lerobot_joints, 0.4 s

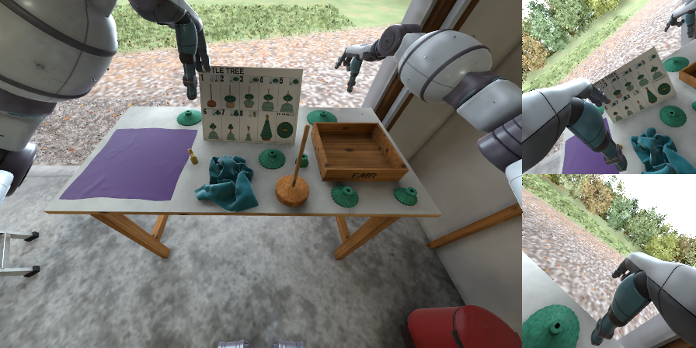R joints 106 40 -69 55 76 -41 -3, 1060 -369 201, 29 6 -96, 92 25 29, 85, tips 21 -14 152, 22 129 153, 8 55 93. L joints 100 41 -43 121 57 -111 57, 678 153 365, 0 0 -100, -100 0 0, 119, tips 22 14 152, 30 -130 154, 6 -130 154. Torso joints 418. Base. Head 0 52. Camera 218 0 564, 62 0 -78, 0 -100 0
{"right_j1.pos": 106.4, "right_j2.pos": 40.1, "right_j3.pos": -68.7, "right_j4.pos": 55.2, "right_j5.pos": 76.2, "right_j6.pos": -41.3, "right_j7.pos": -3.1, "right_grip.pos": 72, "right_thumb_x.pos": 21.4, "right_thumb_y.pos": -13.9, "right_thumb_z.pos": 151.8, "right_index_x.pos": 21.7, "right_index_y.pos": 129.3, "right_index_z.pos": 152.7, "right_middle_x.pos": 8.4, "right_middle_y.pos": 54.6, "right_middle_z.pos": 93.4, "left_j1.pos": 100.1, "left_j2.pos": 41.3, "left_j3.pos": -43.3, "left_j4.pos": 121.3, "left_j5.pos": 56.6, "left_j6.pos": -110.7, "left_j7.pos": 56.6, "left_grip.pos": 100, "left_thumb_x.pos": 21.5, "left_thumb_y.pos": 13.6, "left_thumb_z.pos": 151.9, "left_index_x.pos": 29.9, "left_index_y.pos": -129.6, "left_index_z.pos": 153.6, "left_middle_x.pos": 5.8, "left_middle_y.pos": -130.1, "left_middle_z.pos": 154.5, "t1.pos": 418.4, "forward.pos": 0.0, "left.pos": 0.0, "turn_left.pos": 0.0, "pan.pos": 0.0, "tilt.pos": 51.6}

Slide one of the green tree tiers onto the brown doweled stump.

{"right_j1.pos": 107.8, "right_j2.pos": 39.2, "right_j3.pos": -69.8, "right_j4.pos": 50.2, "right_j5.pos": 89.5, "right_j6.pos": -47.6, "right_j7.pos": 3.8, "right_grip.pos": 72, "right_thumb_x.pos": 21.2, "right_thumb_y.pos": -13.5, "right_thumb_z.pos": 151.9, "right_index_x.pos": 22.1, "right_index_y.pos": 129.6, "right_index_z.pos": 152.5, "right_middle_x.pos": 8.9, "right_middle_y.pos": 54.4, "right_middle_z.pos": 93.6, "left_j1.pos": 100.1, "left_j2.pos": 41.3, "left_j3.pos": -43.3, "left_j4.pos": 121.3, "left_j5.pos": 56.6, "left_j6.pos": -110.7, "left_j7.pos": 56.6, "left_grip.pos": 100, "left_thumb_x.pos": 21.5, "left_thumb_y.pos": 13.6, "left_thumb_z.pos": 151.9, "left_index_x.pos": 29.9, "left_index_y.pos": -129.6, "left_index_z.pos": 153.6, "left_middle_x.pos": 5.8, "left_middle_y.pos": -130.1, "left_middle_z.pos": 154.5, "t1.pos": 418.5, "forward.pos": 0.0, "left.pos": 0.0, "turn_left.pos": 0.0, "pan.pos": -0.1, "tilt.pos": 51.6}
